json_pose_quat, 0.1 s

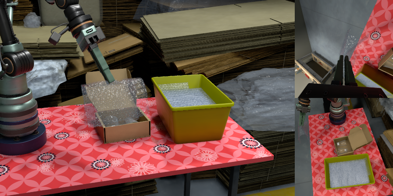R 276 -285 306, 38 -39 -84, -13 87 -47, 4. Camera 143 -1169 605, 24 90 -37, 97 -26 0
{"arm": {"position": [0.276, -0.285, 0.306], "rotation": [0.174, -0.110, 0.952, -0.227], "gripper": 0.004}}

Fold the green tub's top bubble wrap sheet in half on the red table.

{"arm": {"position": [0.234, -0.320, 0.279], "rotation": [0.156, -0.085, 0.950, -0.257], "gripper": 0.006}}
